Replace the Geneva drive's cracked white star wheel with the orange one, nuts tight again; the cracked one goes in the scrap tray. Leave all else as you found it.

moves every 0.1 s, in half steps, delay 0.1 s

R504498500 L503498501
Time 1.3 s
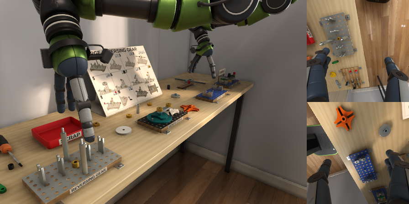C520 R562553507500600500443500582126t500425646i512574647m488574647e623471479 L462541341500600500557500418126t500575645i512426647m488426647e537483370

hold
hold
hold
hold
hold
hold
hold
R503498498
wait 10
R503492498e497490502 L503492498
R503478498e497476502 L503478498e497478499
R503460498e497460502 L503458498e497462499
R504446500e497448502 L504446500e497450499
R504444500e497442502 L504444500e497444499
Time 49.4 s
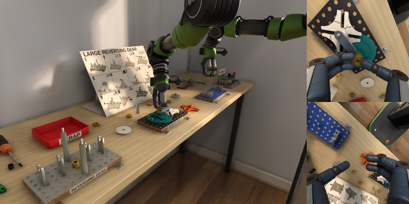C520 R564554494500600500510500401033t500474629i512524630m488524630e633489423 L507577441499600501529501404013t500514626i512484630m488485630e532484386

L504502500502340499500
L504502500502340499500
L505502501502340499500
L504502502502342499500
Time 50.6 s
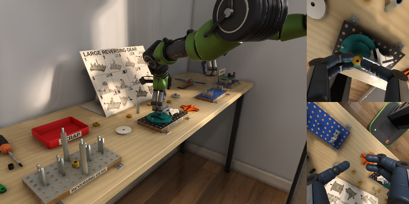C520 R565554494500600500510500401033t500474629i512524630m488524630e633489423 L507577442500600498511502599013t500514626i512484631m488484630e545492354

L502502499503512501500t500501500i500499500m500499500
L503504501502570499500t500502500i500498500m500498500
L502504499500608500500t500504500i500496500m500496500
L503502501502634499500t500505501i500495500m500495500
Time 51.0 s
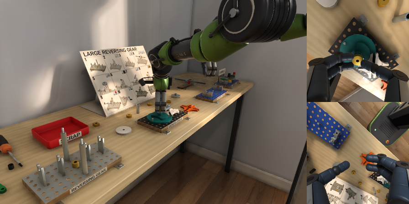C520 R565554494500600500510500401033t500474629i512524630m488524630e633489423 L507577442500600499515501599015t500515625i512483631m488483630e544492355

L502502499502650499500t500510503i500493500m500493500
L503498501502656499500t500511504
L503496501501658497500t500507503
L502496499501658497500t500502502
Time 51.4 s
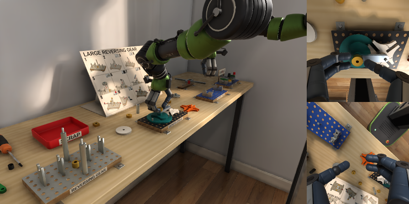C520 R564554495500600500510500401033t500474629i512524630m488524630e633489423 L507578442498600499583502556032t500525628i512476631m488477630e537490366

L502496499500660496500m500499500
L502498499499660498500
L502498499499658498500
L501498497497658499500
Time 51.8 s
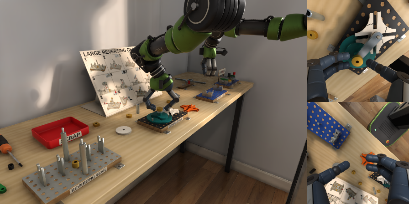C520 R564554495500600500510500401033t500474629i512524630m488524630e633489423 L507578442499600501595501469034t500526629i512475631m488475630e531486379

L501496497497656499500
L501496497497656499500
L502498496497656499500
L501498497498658501500
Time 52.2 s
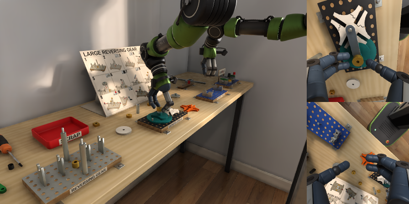C520 R565554495500600500510500401033t500474629i512524630m488524630e633489423 L507578441500600501536501407034t500526629i512475631m488475630e532484386

L501498497498658501500
L501498497498658501500
L501498497498656501500
L498500497498656501500
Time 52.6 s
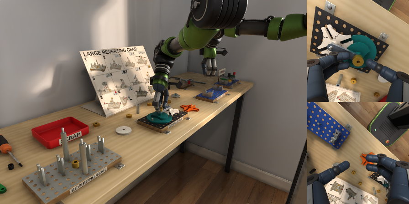C520 R565554495500600500510500401033t500474629i512524630m488524630e633489423 L507578442501600501449501414034t500526629i512475631m488475630e539488379

L499498498501658502500
L499498498501658502500
L501498497501658502500
L501500497501656502500t500497500i500503500m500502500
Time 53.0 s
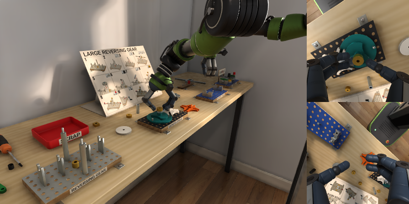C520 R565554495500600500510500401033t500474629i512524630m488524630e633489423 L507578442501600500401501486034t500526629i512475631m488475630e543491364

L502500499503644501500t500489500i500511500m500511500
L502498499503626501500t500488500i500512500m500512500
L502498499503610501500t500499500i500501500m500501500
L500498500503578501500t500498497i500500498m500499499
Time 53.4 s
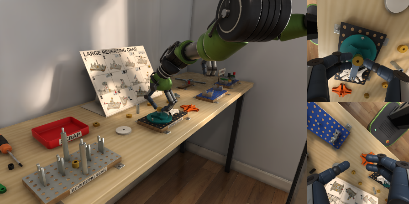C520 R565554494500600500510500401033t500474629i512524630m488524630e633489423 L507578442500600499417501556019t500519630i512483631m488483631e545492355

L500500500503544501500t500494495i500503497m500501498
Lt500490493i500507496m500506496
L502498499502504499500t500492495m500505497
Lt500492497i500509497m500507498
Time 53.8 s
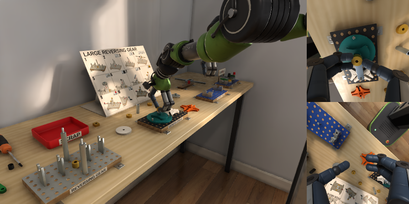C520 R565554495500600500510500401033t500474629i512524630m488524630e633489423 L507578442499600500441500581016t500516626i512482630m488483629e546492352

Lt500497500i500507497m500505498
L501502497i500506498m500503499
L501502497499488498500t500497500i500506497m500504498
L502504496499458498500t500496499i500507497m500505498
